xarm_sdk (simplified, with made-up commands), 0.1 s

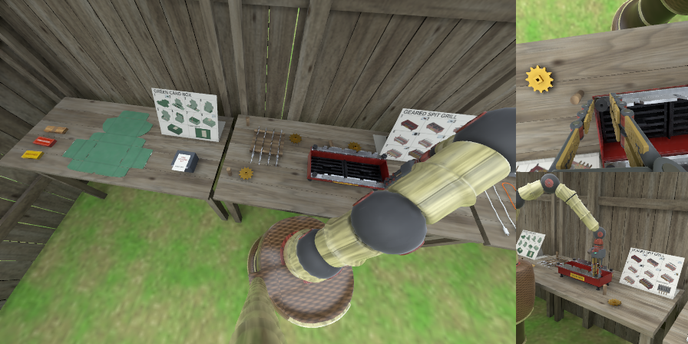R 258 -550 133, 0 0 -100, 42 91 0, 33. Base. Camera 37 172 923, 46 -8 -88, -18 -98 0
arm.set_servo_cartesian([257.9, -549.9, 132.7, 179.8, -0.1, 155.1])
arm.set_gripper_position(209)
base.move(0.0, 0.0, 0.0)

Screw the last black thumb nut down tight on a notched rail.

arm.set_servo_cartesian([258.1, -549.8, 132.9, 179.8, -0.1, 183.6])
